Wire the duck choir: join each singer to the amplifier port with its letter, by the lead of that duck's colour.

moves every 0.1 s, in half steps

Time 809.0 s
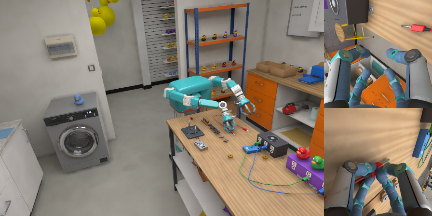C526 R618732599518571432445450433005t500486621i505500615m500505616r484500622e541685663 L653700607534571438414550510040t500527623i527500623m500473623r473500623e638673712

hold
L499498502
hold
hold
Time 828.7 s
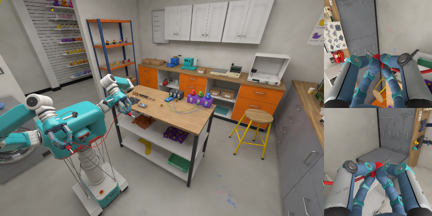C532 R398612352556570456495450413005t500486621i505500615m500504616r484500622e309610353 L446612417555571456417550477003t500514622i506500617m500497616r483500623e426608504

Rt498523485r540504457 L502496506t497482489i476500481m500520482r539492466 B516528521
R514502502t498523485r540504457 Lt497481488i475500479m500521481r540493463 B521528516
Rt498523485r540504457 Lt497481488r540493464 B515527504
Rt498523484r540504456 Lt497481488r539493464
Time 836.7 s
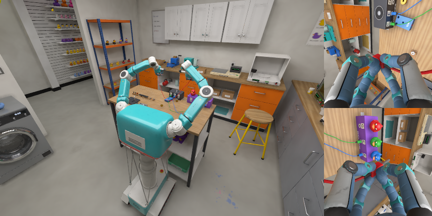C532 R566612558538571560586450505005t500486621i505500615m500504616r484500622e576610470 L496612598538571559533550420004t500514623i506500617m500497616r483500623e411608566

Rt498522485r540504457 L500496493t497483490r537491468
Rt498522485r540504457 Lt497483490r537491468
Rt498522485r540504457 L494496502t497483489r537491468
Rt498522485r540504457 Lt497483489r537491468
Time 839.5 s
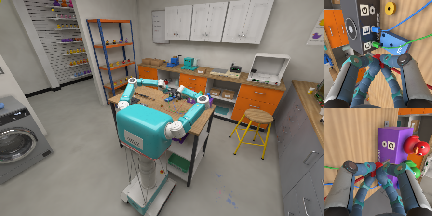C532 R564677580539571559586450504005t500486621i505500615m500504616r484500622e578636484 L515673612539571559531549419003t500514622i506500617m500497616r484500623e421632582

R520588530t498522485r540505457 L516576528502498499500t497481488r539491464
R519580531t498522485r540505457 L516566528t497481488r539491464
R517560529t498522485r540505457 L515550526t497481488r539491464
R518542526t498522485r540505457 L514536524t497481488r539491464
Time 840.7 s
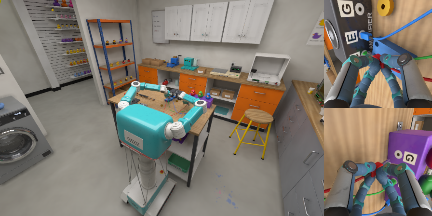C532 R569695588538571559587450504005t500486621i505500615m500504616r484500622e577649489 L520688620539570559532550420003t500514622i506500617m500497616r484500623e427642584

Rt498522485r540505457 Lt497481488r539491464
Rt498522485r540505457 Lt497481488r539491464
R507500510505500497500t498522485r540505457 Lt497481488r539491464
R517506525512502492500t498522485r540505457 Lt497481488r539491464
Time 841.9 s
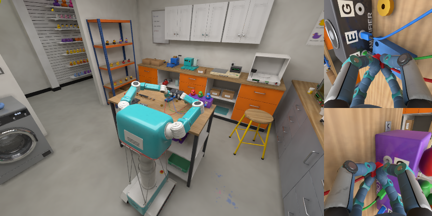C532 R575696598543563565584445499005t500486621i505500615m500504616r484500622e573653494 L520688620539570559532550420003t500514622i506500617m500497616r484500623e427642584

Rt498522485r540505457 Lt497481488r539491465
Rt498522485r540505457 Lt497481488r539491465
Rt498522485r540505457 Lt497481488r539491465
Rt498522485r540505457 Lt497481488r539491465
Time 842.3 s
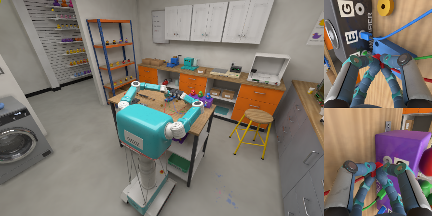C532 R575696598543563565584445499005t500486621i505500615m500504616r484500622e573653494 L520688620539570559532550420003t500514622i506500617m500497616r484500623e427642584

R502496503t498522485r540505457 Lt497481488r539491465
R507496510t498522485r540505457 Lt497481488r539491465
R509496513t498522485r540505457 Lt497481488r539491465
R510496515t498522485r540505457 Lt497481488r539491465
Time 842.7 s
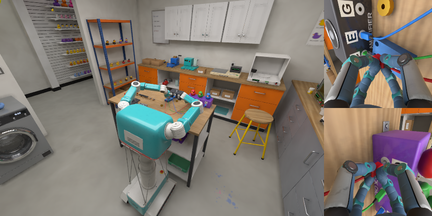C532 R577696600543563564584445499005t500486621i505500615m500504616r484500621e571654495 L520688620539570559532550420003t500514622i506500617m500497616r484500623e427642584

R511498517t498522485r540505457 Lt497481488r539491465
R512496518t498522485r540505457 Lt497481488r539491465
R516498520t498522485r540505457 Lt497481488r539491465
R516498520t498522485r540505457 Lt497481488r539491465
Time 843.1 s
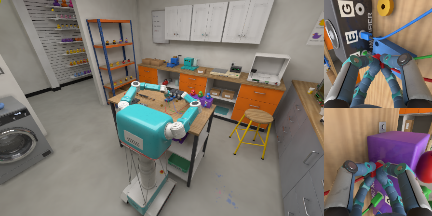C532 R578696603542564564584446499005t500486621i505500615m500504616r484500621e568655497 L520688620539570559532550420003t500514622i506500617m500497616r484500623e427642584

R512498514t498522485r540505457 Lt497481488r539491465
Rt500528477r539500464 Lt497481488r539491465
Lt497481488r539491465
Lt497481488r539491465
Lt497481488r539491465
R507498507 Lt497481488r539491465
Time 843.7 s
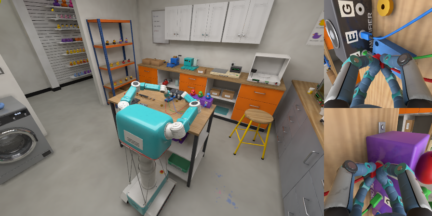C532 R578696603542564564584446499005t500486621i505500615m500504616r483500621e567655498 L520688619539570559532550420003t500514622i506500617m500497616r484500623e427642584

R505500504 Lt497481488r539491465
R503500501 Lt497481488r539491465
R501500497 Lt497481488r539491465
Lt497481488r539491465
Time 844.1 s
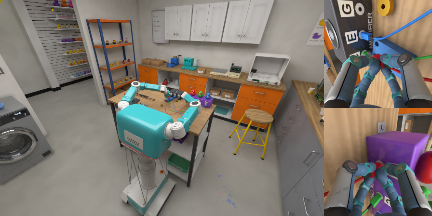C532 R578696603543563565584445499005t500486621i505500615m500504616r484500622e568655497 L520688620539570559532550420003t500514622i506500617m500497616r484500623e427642584

Lt497481488r539491465
Lt497481488r539491465
Lt497481488r539491465
Rt500525481i476500479m500476478r537500468 Lt497481488r539491465
Rt500512493i488500492m500488492r520500489 Lt497481488r539491465
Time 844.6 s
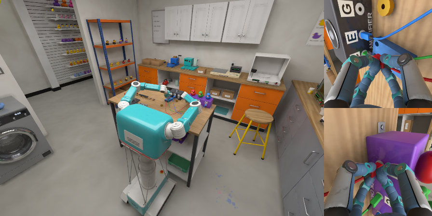C532 R578696603543563565584445499005t500486621i505500615m500504616r484500622e568655497 L520688620539570559532550420003t500514622i506500617m500497616r484500623e427642584

Rt500499500i500500501m500500501r500500501 Lt497481488r539491465
Rt500498500i501500500m500501500r498500500 Lt497481488r539491465
Rt500497500i502500500m500502500r497500500 Lt497481488r539491465
Rt500497500i502500499m500502499r497500499 Lt497481488r539491465
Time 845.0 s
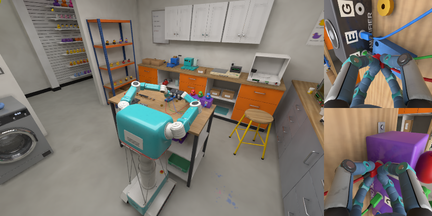C532 R578696603543563565584445499011t500483621i508500617m500507617r481500622e568655497 L520688620539570559532550420003t500514622i506500617m500497616r484500623e427642584

Lt497481488r539491465
Lt497481488r539491465
Lt497481488r539491465
R494490492 Lt497481488r539491465
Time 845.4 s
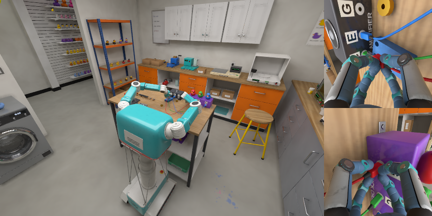C532 R579696603543563565584445499015t500481621i509500616m500509617r479500622e568655497 L520688620539570559532550420003t500514622i506500617m500497616r484500623e427642584

R489482483t500500499r501500500 Lt497481488r539491465
R491474480 Lt497481488r539491465
R493472478t500500501i504500502m500505502r500500501 Lt497481488r539491465
R497460471t500498502i508500505m500509504r498500501 L515502490501500502500t497481488r539491465
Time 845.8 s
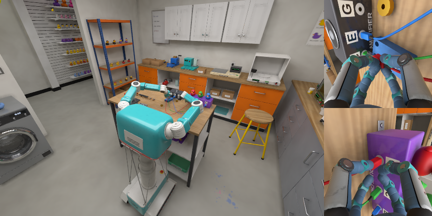C532 R577692599543563565584445499015t500481621i510500616m500509617r479500622e572652494 L520688620539570559532550420003t500514622i506500617m500497616r484500623e427642584

R500444461t500497502i511500505m500511505 L536512475t497481488r539491465
R504432456t500497501i510500505m500510504r498500501 L556518462t497481488r539491465
R505432453t500497501i507500503m500507503 L565522456t497481488r539491465
R505440461i505500502m500505502 L556520462t497481488r539491465
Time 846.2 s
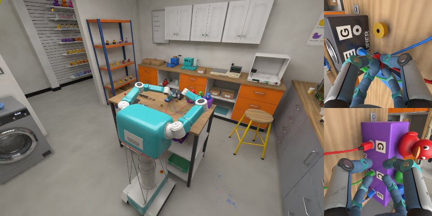C532 R578680591543563565584445499030t500478623i521500622m500521622r477500623e578643487 L531692613538571559532550420003t500514622i506500617m500497616r484500623e438645581

R504456471r499500500 L543514471t497481488r539491465
R500472483 L525506483t497481488r539491465
L509500492t497481488r539491465
Lt497481488r539491465
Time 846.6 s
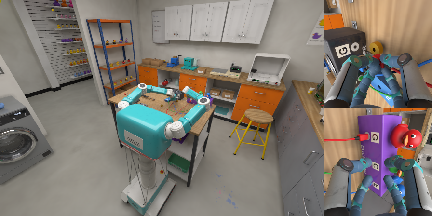C532 R578674586543563565584445499033t500477623i523500623m500523623r476500623e580640483 L537695609538571560532550420003t500514622i506500617m500497616r484500623e445646579

Lt497481488r539491465
Lt497481488r539491465
Lt497481488r539491465
L502496503503502498500t497481488r539491465
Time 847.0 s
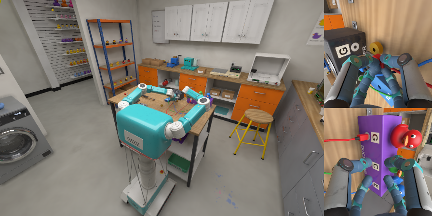C532 R578674587543563565584445499033t500477623i523500623m500523623r476500623e580640483 L537695609538571560532550420003t500514622i506500617m500497616r484500623e444646579

L511496517513504491500t497481488r539491465
L518498526520504487500t497481488r539491465
L518498524517502489500t497481488r539491465
L512496518510502493500t497481488r539491465
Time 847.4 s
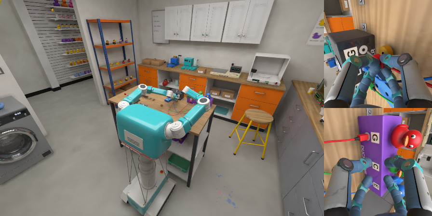C532 R578674587543563565584445499033t500477623i523500623m500523623r476500623e580640483 L541695614545561565534556425003t500514622i506500617m500497616r484500623e445649579

L507496514t497481488r539491465
R499496498 L506498513t497481488r539491465
L508498512t497481488r539491465
L507496510t497481488r539491465
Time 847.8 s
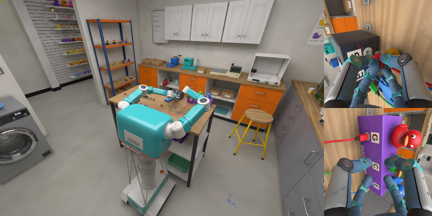C532 R578674587543563565584445499033t500477623i523500623m500523623r476500623e580640483 L543695617546559566534557425004t500514622i506500617m500497616r484500623e446650579

L503496505t497481488r539491465
Lt497481488r539491465
Lt497481488r539491465
Lt497481488r539491465
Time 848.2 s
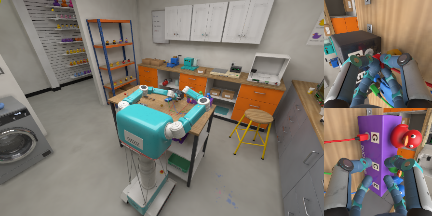C532 R578674587543563565584445499033t500477623i523500623m500523623r476500623e580640483 L543695618546559566534557425004t500514622i506500617m500497616r484500623e447650578

L500496500t497481488r539491465
L504496507t497481488r539491465
L508496512t497481488r539491465
L510496515t497481488r539491465
